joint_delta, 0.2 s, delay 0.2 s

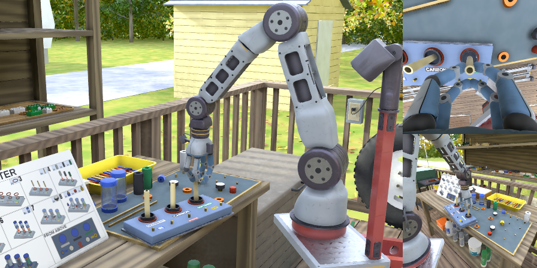R joints 38 13 128 -3 37 107, 629 -256 129, 0 -4 -100, -80 -60 2, 8, tips 18 -12 145, 18 12 145, -18 5 145, -18 -4 145. Torso joints 319. Base. Camera 914 1265 670, -18 -95 -24, -98 18 1

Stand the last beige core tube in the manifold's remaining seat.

R502519504503489497492t500529482i500456468m500460467r500540467 B500500500
